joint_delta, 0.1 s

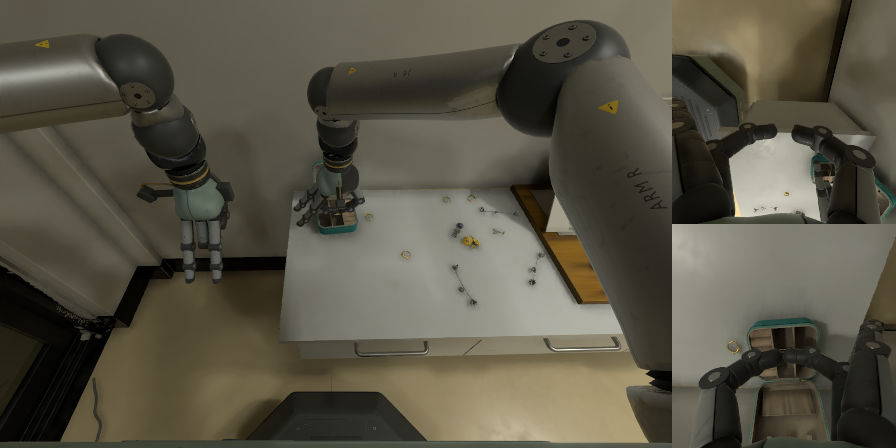R joints 106 1 -120 70 -67 25 63, 597 -2 62, 0 0 -100, -14 99 0, 0, tips 0 -11 129, 23 90 139, 0 7 130, -23 95 136. L joints 111 46 -104 116 -84 13 -22, 477 227 132, 1 0 -100, 100 -1 1, 14, tips 0 17 129, 23 -103 129, 0 -15 131, -23 -103 129. Torso joints 280. Base. Head 0 50. Camera 131 1 579, 64 0 -77, 0 -100 0

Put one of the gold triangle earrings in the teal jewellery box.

R499502501503501498502499t500502499i500504496m500497499r500502499 L500500500500500500500499t500500499i500500500m500500500r500500500 B500500500 E499500
